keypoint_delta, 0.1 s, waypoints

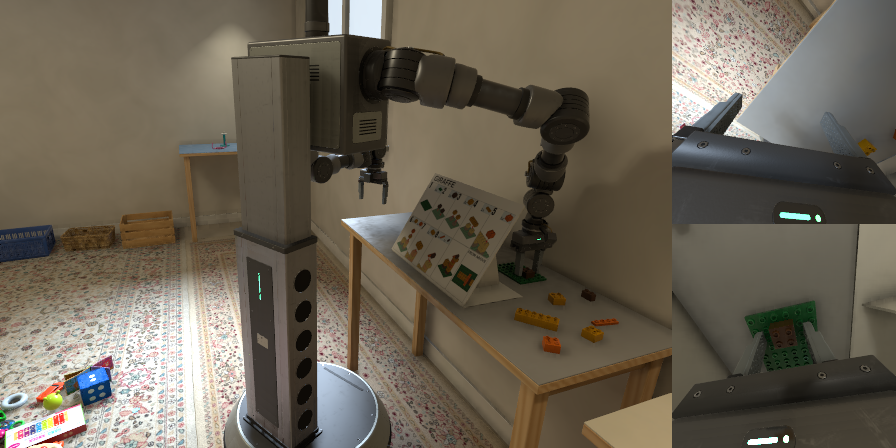R 577 524 1147, 0 100 0, -95 0 -31, 52. L 160 463 1722, 0 100 0, 75 0 -66, 110. Base. Camera 551, 0 32 95, 100 -1 0

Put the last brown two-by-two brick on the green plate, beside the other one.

R498485503500500501500500501 L500499500 B500500500
